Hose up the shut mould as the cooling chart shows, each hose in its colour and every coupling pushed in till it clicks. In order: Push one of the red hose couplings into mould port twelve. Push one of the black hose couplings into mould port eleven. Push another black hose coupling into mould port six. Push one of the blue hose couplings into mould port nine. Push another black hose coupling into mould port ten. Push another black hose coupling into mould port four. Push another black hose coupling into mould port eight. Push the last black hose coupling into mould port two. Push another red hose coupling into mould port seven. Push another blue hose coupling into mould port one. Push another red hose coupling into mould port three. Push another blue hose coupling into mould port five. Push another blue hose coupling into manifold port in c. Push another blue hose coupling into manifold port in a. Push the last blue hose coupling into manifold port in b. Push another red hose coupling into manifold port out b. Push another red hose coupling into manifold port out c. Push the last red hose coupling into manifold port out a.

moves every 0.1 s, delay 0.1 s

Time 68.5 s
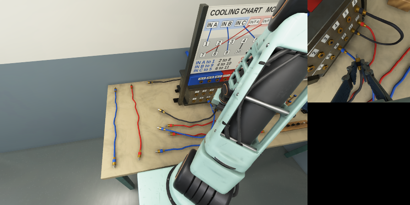C550 R595649359521591534586499448015e557510296 E491550

R525498501501486500500e545511471
R527498501501485501500e545514469
R528497502500483501500e546519466
R530497503500482500500e547525464
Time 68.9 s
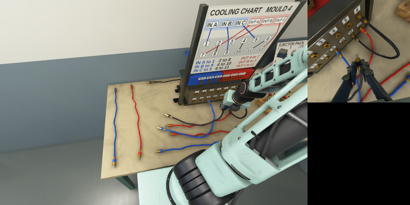C550 R606648360513591538595500467015e576515284 E491550

R533497502501481499500e546530465
R525500502501481500500
R504506502501482500500
R484512506500483499500
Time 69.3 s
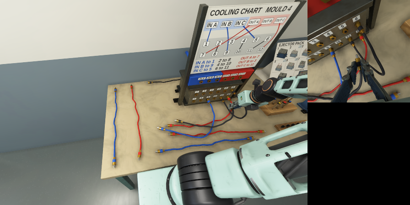C550 R618648361501591540600501495015e595527269 E491550

R473519516500487499500
R475522523500491500500
R484520524500496500500
R493513518
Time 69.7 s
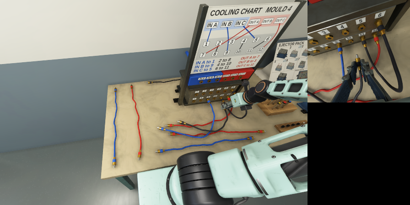C550 R610655367494591540599500515015e601534274 E491550

R497506509
hold
R500499500
hold
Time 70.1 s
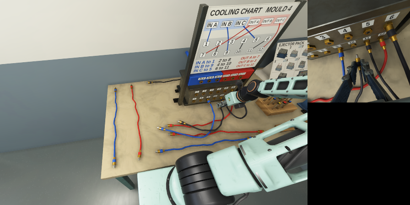C550 R608659372494591540599500516015e601536280 E491550

R500500502
R498500506500499500500
R496500510
R496499512500498500500
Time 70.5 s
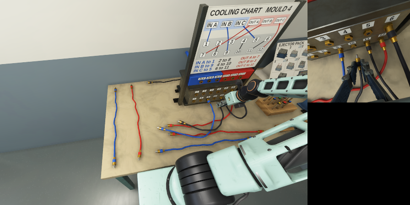C550 R607658373493591540599500517015e601536281 E491550

R497499512
R498500512
R498500511501500500500
R498499512502500500500
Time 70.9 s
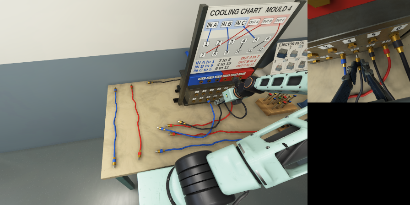C550 R606658379492591540598500519015e601538284 E491550

R498499512503500500500
R498498516503500500500
R497497519504500500500
R497497522505500500500
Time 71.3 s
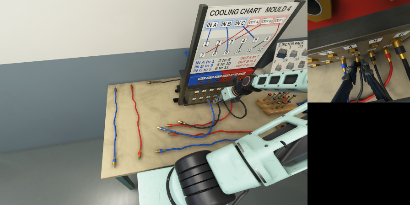C550 R605658382492591541598500519015e601539287 E491550

R496497524506500499500
R496497525507500499500
R497497522
hold
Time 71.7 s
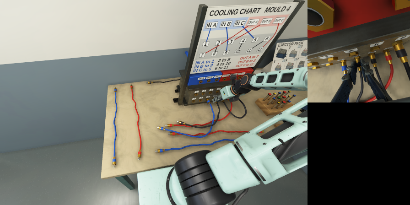C550 R605658384493591541598499518015e601539289 E491550

R497497519505499500500
R498497513503499500500
R499498508502500500500
R500499502500500500500
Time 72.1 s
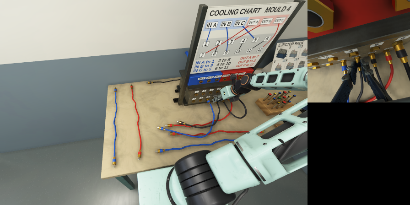C550 R605658384493591541598500518015e601539289 E491550

R500500499
R500500498500499500500e503503496
hold
hold
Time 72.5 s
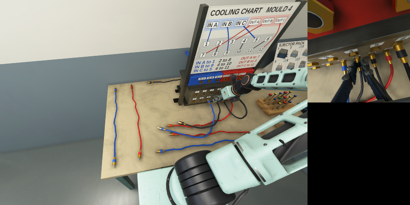C550 R605658383493591541598500518015e601539287 E491550

hold
R500500498499500500510
hold
hold
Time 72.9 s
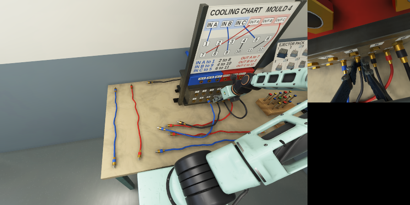C550 R605658383493591540598500518019e601539287 E491550

hold
R500496496
R499485485
R494477476500498500500
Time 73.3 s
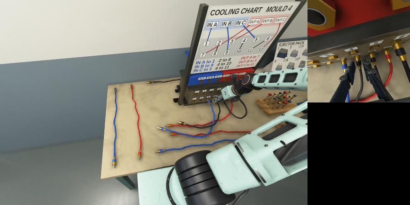C550 R605657381493591540598500518025e601538286 E491550

R481478471500492500500
R470485472499487500500
R466492476499483500500
R464496480499481501505
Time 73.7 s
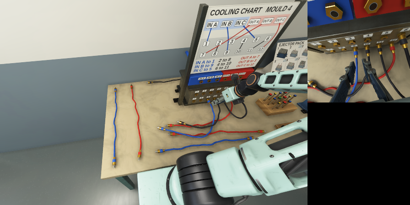C550 R596648369488592538595499531025e598530275 E491550

R464499483499481501500
R463500484499481500500e506505490
R463500484499481500500e506506492
R464500484500481501500
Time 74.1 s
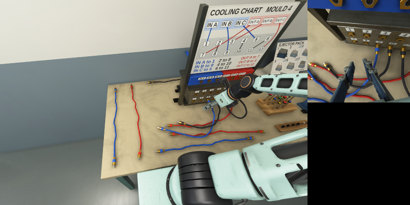C550 R580648362478592532582499557030e599530269 E491550

R464501483499481500500
R463501483499481500500
R463501484499482500500
R464503484500482500500
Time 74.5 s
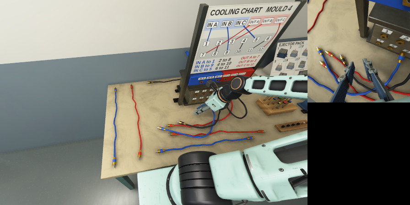C550 R564648354470592524563500578030e600531268 E491550

R464506484500481500500
R467510485499483500500
R476517489499489500500
R486518494500495501500
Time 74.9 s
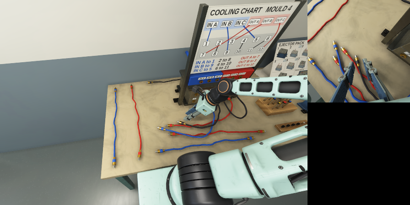C550 R549651348466593515541500591030e600532272 E491550

R495510497
R499503499500500500500
hold
hold
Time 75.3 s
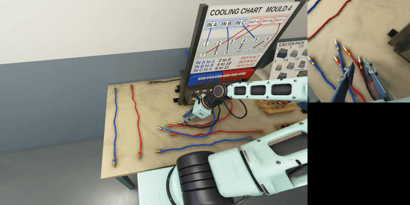C550 R547655347465593515538500592030e601534276 E491550

hold
R502511503499501499500
R503522505499502498500
R502522504e501507518
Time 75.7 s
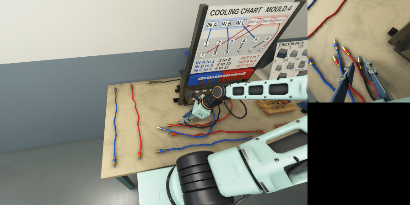C550 R547659348466593514539500592030e600534278 E491550

R502516501500500499500e503507511
R506509506
R508504512
R506504509
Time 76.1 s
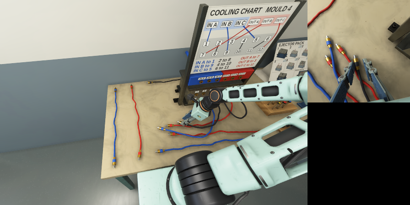C550 R549665350467593514540500592030e602538284 E491550

R502506503
R500504500
hold
R500502500500500500470
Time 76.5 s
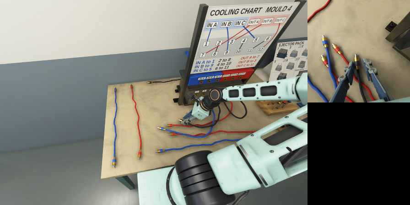C550 R550666351467593514540500592030e603540286 E491550

R500502500
hold
hold
hold
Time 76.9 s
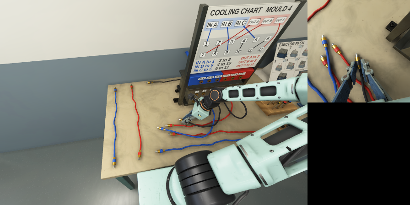C550 R550667351467593514539500592016e603540286 E491550

hold
hold
hold
hold
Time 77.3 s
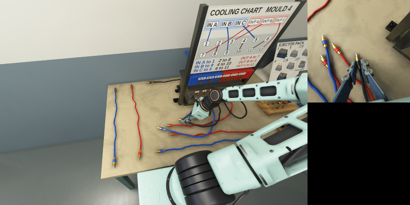C550 R550667351467593514540500592015e603540286 E491550

hold
R501485500
R504470501500502500500
R513465503500507500500
R523469505500512501500
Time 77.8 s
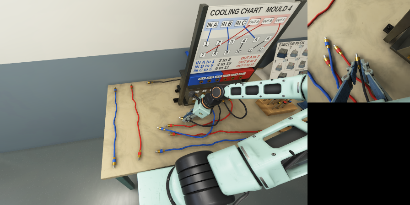C550 R551660352468594514541500591015e601537282 E491550

R530475507501515501500
R532480508501517501500
R533484509501518501500e498495481
R535488509501518501500
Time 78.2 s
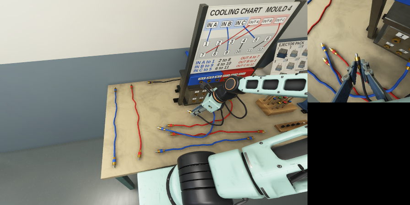C550 R563649354471593522559500581015e599531271 E491550

R536489508501517501500
R535490508500517501500
R535490509500518500500
R535490509501518500500
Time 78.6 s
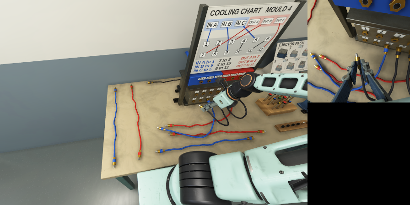C550 R578644358476592530578501562015e598530265 E491550

R534490508501517500500
R534491509501517500500
R534493512501517500500
R533494516501517500500
